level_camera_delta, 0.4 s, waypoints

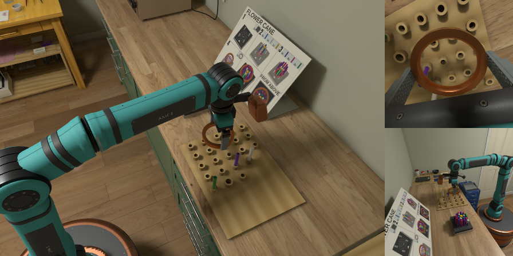R 87 728 584, 0 100 -1, -24 1 97, 107. Camera 861, 0 77 64, 100 0 0

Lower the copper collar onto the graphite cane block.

R448504656501500500490
